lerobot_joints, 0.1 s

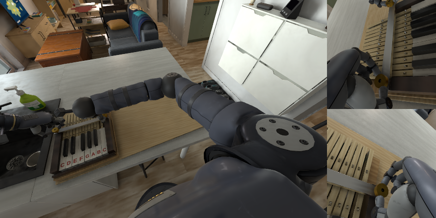R joints 72 10 -87 89 36 -96 100, 567 10 987, 0 1 -100, 92 -39 0, 10, tips 17 29 106, 18 64 108, 6 45 63, -10 42 56, -22 42 51. L joints 65 43 -66 70 100 -66 -55, 612 227 987, 0 0 -100, -30 95 0, 11, tips 18 -29 106, 18 -65 107, 6 -45 63, -10 -43 56, -22 -42 51. Torso joints 792. Base. Camera 112 -41 1497, 51 -34 -79, -55 -83 0
{"right_j1.pos": 72.1, "right_j2.pos": 10.2, "right_j3.pos": -87.3, "right_j4.pos": 88.7, "right_j5.pos": 36.0, "right_j6.pos": -95.7, "right_j7.pos": 100.1, "right_grip.pos": 11, "right_thumb_x.pos": 17.1, "right_thumb_y.pos": 29.1, "right_thumb_z.pos": 106.3, "right_index_x.pos": 18.3, "right_index_y.pos": 63.9, "right_index_z.pos": 107.7, "right_middle_x.pos": 6.4, "right_middle_y.pos": 45.2, "right_middle_z.pos": 63.0, "right_ring_x.pos": -9.9, "right_ring_y.pos": 42.0, "right_ring_z.pos": 56.0, "right_little_x.pos": -21.9, "right_little_y.pos": 42.1, "right_little_z.pos": 50.8, "left_j1.pos": 64.7, "left_j2.pos": 42.9, "left_j3.pos": -65.8, "left_j4.pos": 70.0, "left_j5.pos": 100.3, "left_j6.pos": -66.5, "left_j7.pos": -55.4, "left_grip.pos": 11, "left_thumb_x.pos": 17.9, "left_thumb_y.pos": -29.2, "left_thumb_z.pos": 105.9, "left_index_x.pos": 17.6, "left_index_y.pos": -64.7, "left_index_z.pos": 107.2, "left_middle_x.pos": 6.5, "left_middle_y.pos": -45.1, "left_middle_z.pos": 62.8, "left_ring_x.pos": -10.1, "left_ring_y.pos": -43.1, "left_ring_z.pos": 55.8, "left_little_x.pos": -21.9, "left_little_y.pos": -41.7, "left_little_z.pos": 51.0, "t1.pos": 792.1, "forward.pos": 0.0, "left.pos": 0.0, "turn_left.pos": 0.0}

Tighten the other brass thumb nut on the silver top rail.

{"right_j1.pos": 71.3, "right_j2.pos": 3.5, "right_j3.pos": -85.3, "right_j4.pos": 79.9, "right_j5.pos": 37.4, "right_j6.pos": -106.5, "right_j7.pos": 113.0, "right_grip.pos": 0, "right_thumb_x.pos": 17.6, "right_thumb_y.pos": 32.6, "right_thumb_z.pos": 104.8, "right_index_x.pos": 18.8, "right_index_y.pos": 58.9, "right_index_z.pos": 105.7, "right_middle_x.pos": 6.5, "right_middle_y.pos": 44.4, "right_middle_z.pos": 62.6, "right_ring_x.pos": -10.0, "right_ring_y.pos": 42.6, "right_ring_z.pos": 56.0, "right_little_x.pos": -21.5, "right_little_y.pos": 42.1, "right_little_z.pos": 50.6, "left_j1.pos": 67.6, "left_j2.pos": 35.9, "left_j3.pos": -65.4, "left_j4.pos": 57.2, "left_j5.pos": 104.9, "left_j6.pos": -79.8, "left_j7.pos": -77.5, "left_grip.pos": 0, "left_thumb_x.pos": 18.0, "left_thumb_y.pos": -32.6, "left_thumb_z.pos": 104.4, "left_index_x.pos": 18.1, "left_index_y.pos": -60.2, "left_index_z.pos": 105.7, "left_middle_x.pos": 6.5, "left_middle_y.pos": -44.4, "left_middle_z.pos": 63.4, "left_ring_x.pos": -10.0, "left_ring_y.pos": -42.7, "left_ring_z.pos": 55.8, "left_little_x.pos": -21.4, "left_little_y.pos": -41.6, "left_little_z.pos": 51.2, "t1.pos": 791.8, "forward.pos": 0.1, "left.pos": 0.0, "turn_left.pos": 0.0}
